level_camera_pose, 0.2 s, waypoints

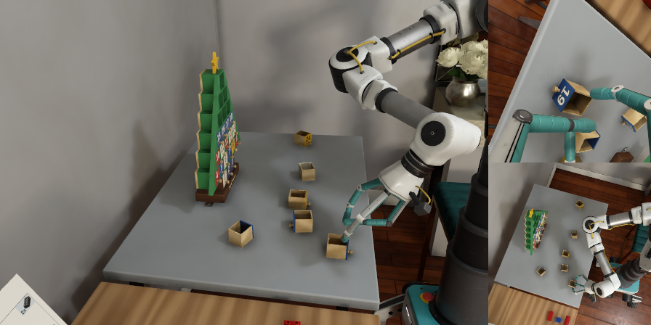R 219 588 752, -48 87 13, -84 -50 22, 58, tips 0 30 179, 33 19 200, -33 19 200. Camera 653, -2 47 88, 100 5 0
R555647438452587513416450522058t500500500i500500500m500500500

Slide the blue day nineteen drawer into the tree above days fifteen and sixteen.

R555653438451586512416450521058i501500501m499500500
